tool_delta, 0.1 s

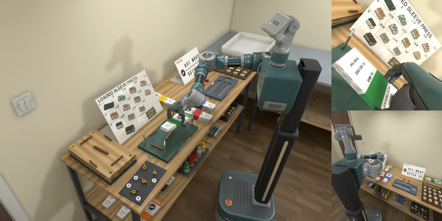R 57 905 1084, 4 99 10, -83 -2 56, 63, tips 15 9 124, 23 88 125, 6 86 125, -10 42 56, -22 41 51. Base. Camera 1062, 0 61 79, 100 0 0

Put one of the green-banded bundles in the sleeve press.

R514494545497485500485t501523497i499487500m499491500r500501500l501500500 B500500500
